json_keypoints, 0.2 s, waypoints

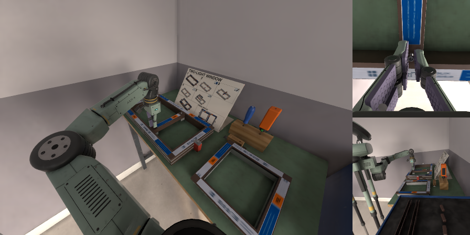R 668 315 76, 0 2 -100, -50 -87 -2, 8. Base. Camera 238 29 507, 75 27 -61, 33 -94 0
{"arm": {"points": [667.9, 311.9, 195.9, 675.2, 326.8, 76.3, 661.5, 302.7, 75.6]}, "base": [0.0, 0.0, 0.000]}

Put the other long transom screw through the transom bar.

{"arm": {"points": [666.9, 311.5, 189.9, 672.4, 323.2, 70.2, 662.4, 305.7, 69.7]}}
